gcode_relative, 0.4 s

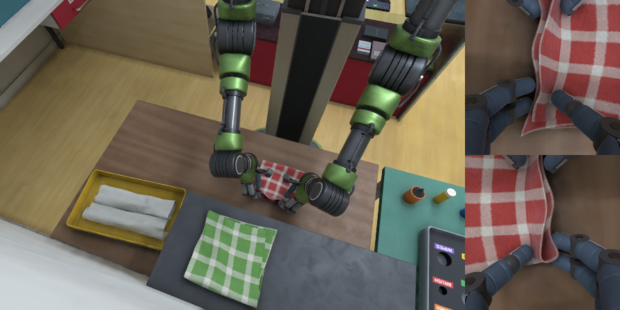R 414 -65 31, 13 34 -93, 99 -6 12, 17, tips 0 -18 146, 12 17 147, -12 17 147. L 421 37 30, 9 -40 -91, -99 6 -13, 16, tips 0 17 146, 12 -16 147, -12 -16 146. Base. Camera 762 -21 902, -45 -16 -88, -29 96 -2

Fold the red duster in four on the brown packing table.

T1 G91 G1 X-5.9 Y-0.3 Z21.7 A0.4 B0.8 C0.0 S26.6
T1 M100 (thumb) 0.0 -4.4 -0.7
T1 M100 (index) 0.0 4.6 0.5
T1 M100 (middle) 0.0 4.1 0.6
T2 G91 G1 X-6.4 Y7.0 Z23.6 A0.3 B0.8 C0.0 S26.9
T2 M100 (thumb) 0.0 4.5 0.0
T2 M100 (index) 0.0 -3.2 0.1
T2 M100 (middle) 0.0 -4.3 -0.1
